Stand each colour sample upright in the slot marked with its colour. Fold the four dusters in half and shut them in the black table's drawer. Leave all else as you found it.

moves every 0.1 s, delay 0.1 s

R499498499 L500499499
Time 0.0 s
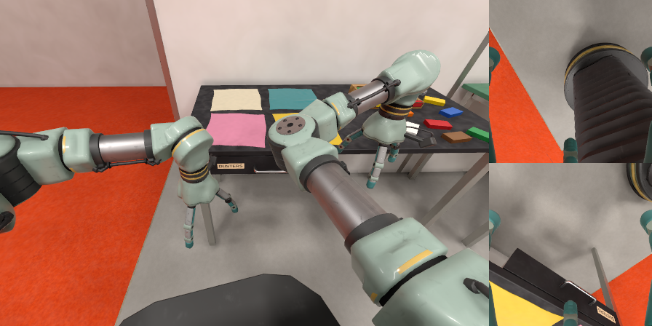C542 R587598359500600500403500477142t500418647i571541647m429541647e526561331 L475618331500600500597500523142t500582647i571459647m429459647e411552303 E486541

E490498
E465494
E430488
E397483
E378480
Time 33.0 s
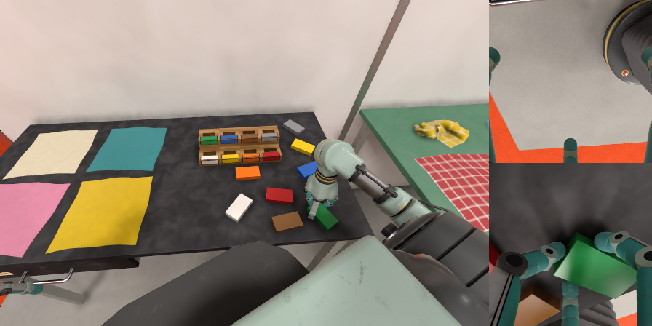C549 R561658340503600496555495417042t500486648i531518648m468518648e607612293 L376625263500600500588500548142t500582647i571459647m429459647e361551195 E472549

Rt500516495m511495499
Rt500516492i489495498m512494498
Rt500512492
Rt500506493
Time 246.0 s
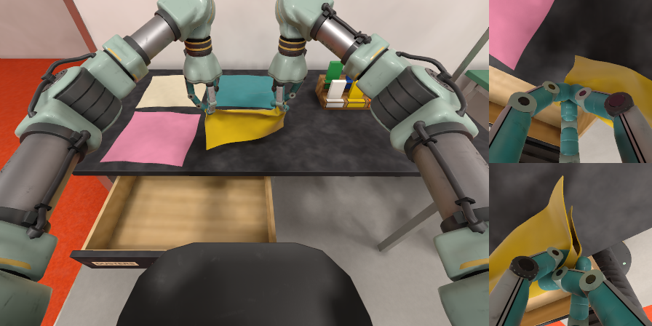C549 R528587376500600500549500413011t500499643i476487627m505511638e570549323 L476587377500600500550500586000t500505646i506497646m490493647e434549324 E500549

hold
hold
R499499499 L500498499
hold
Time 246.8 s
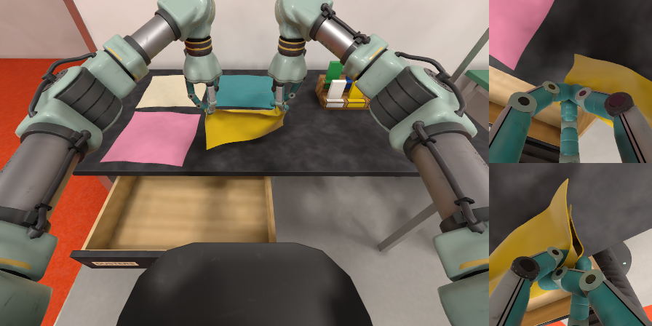C549 R528587377500600500549500413011t500499643i476486627m505511637e569549323 L476587377500600500550500586000t500505646i506497646m490493647e435549324 E500549

hold
hold
hold
hold
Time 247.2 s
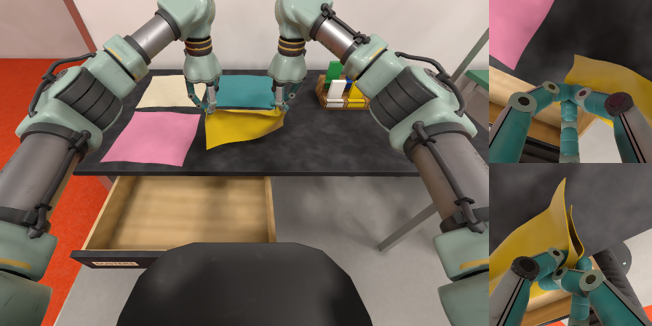C549 R528587377500600500549500413011t500499643i476487627m505511637e569549323 L476587377500600500550500586000t500505646i506497646m490493647e435549324 E500549

hold
Ri500499500
hold
hold
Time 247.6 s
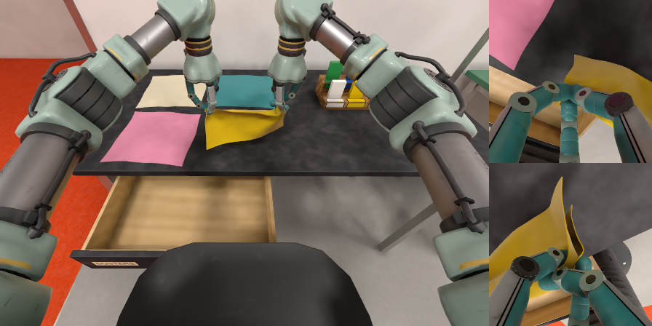C549 R528587377500600500549500413011t500499643i476487627m505511637e569549323 L476587377500600500550500586000t500505646i506497646m490493647e435549324 E500549

hold
hold
Rm505483492
hold
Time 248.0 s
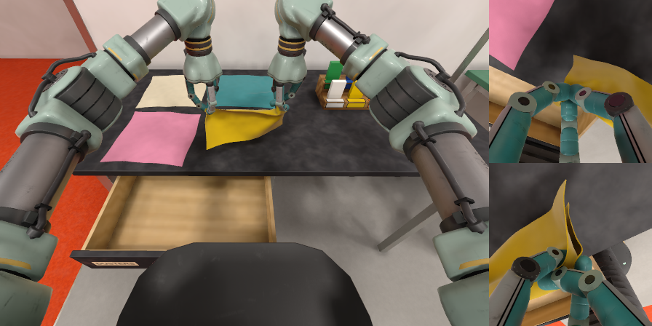C549 R528587377500600500549500413011t500499643i476486627m507510636e569549323 L476587377500600500550500586000t500505646i506497646m490493647e435549324 E500549

hold
hold
hold
Rm499487497
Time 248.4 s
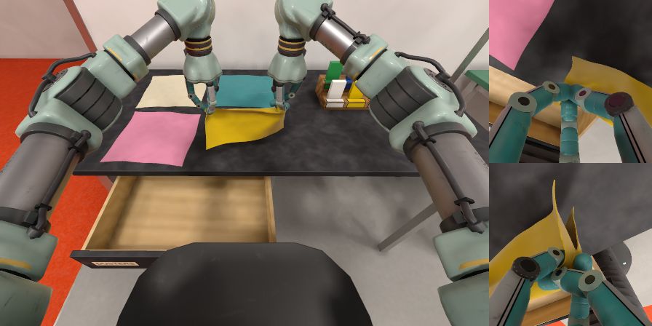C549 R528587377500600500549500413011t500500642i476486627m511507633e569549323 L476587377500600500550500586000t500505646i506497646m490493647e435549324 E500549

Rm497490500
Rm496491501
hold
hold
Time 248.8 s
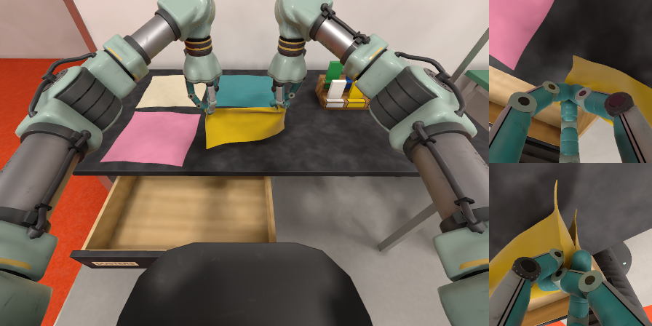C549 R528587377500600500549500413013t500501642i475487627m514504631e569549323 L476587377500600500550500586000t500505646i506497646m490493647e435549324 E500549

hold
hold
hold
hold
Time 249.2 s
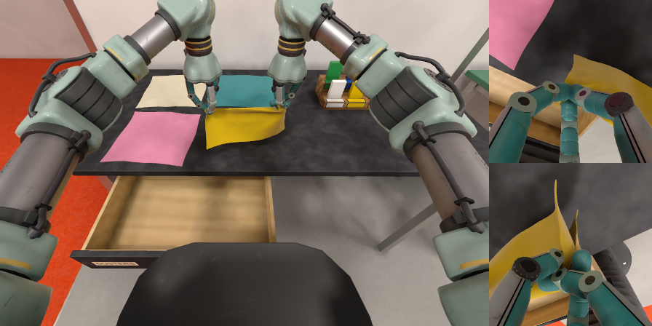C549 R528587377500600500549500413013t500501642i475487626m514504631e569549323 L476587377500600500550500586000t500505646i506497646m490493647e435549324 E500549

hold
hold
hold
hold
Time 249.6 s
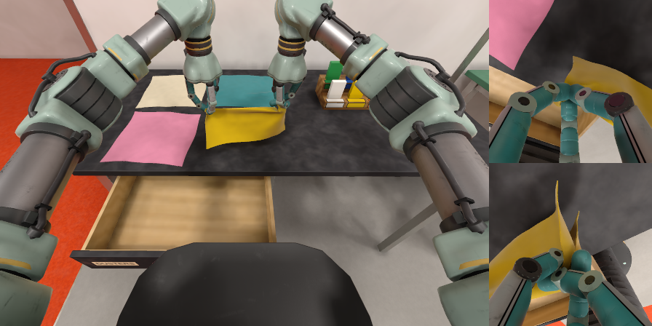C549 R528587377500600500549500413013t500501642i475486626m514504631e569549323 L476587377500600500550500586000t500505646i506497646m490493647e435549324 E500549

hold
hold
hold
R496498498 L495499498
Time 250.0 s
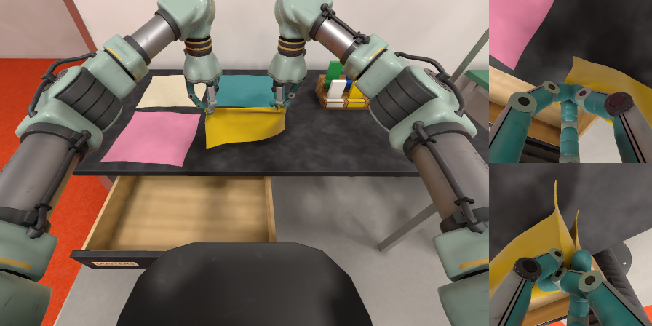C549 R528587377500600500549500413013t500501642i475486626m514504631e569549323 L476587377500600500550500586000t500505646i506497646m490493647e435549324 E500549

R491498497 L490498497
R483497496 L483498496
R477497495 L477497495
R471496495 L471497495
